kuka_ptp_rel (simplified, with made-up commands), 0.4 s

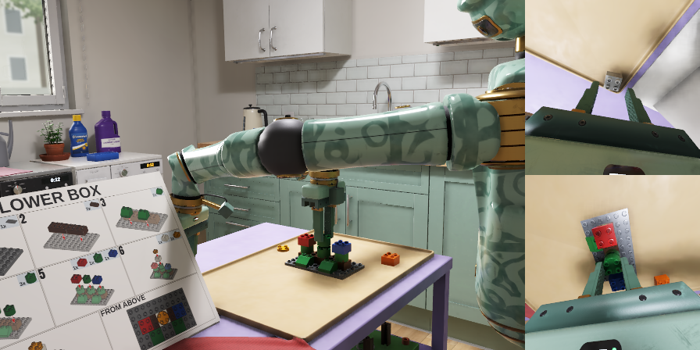R joints 96 12 -95 88 -125 100 54, 491 -6 82, 0 2 -100, -14 -99 -2, 30. L joints 96 22 -102 44 118 -86 57, 681 267 58, 11 4 -99, -18 98 2, 47. Torso joints 272. Base. Camera -2 983 401, 55 -82 -16, -83 -55 -3

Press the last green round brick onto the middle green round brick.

R: PTP_REL {A1 -0.31, A2 -0.61, A3 -0.57, A4 -0.63, A5 -0.18, A6 0.09, A7 0.01}
R: GRIP(0.4)
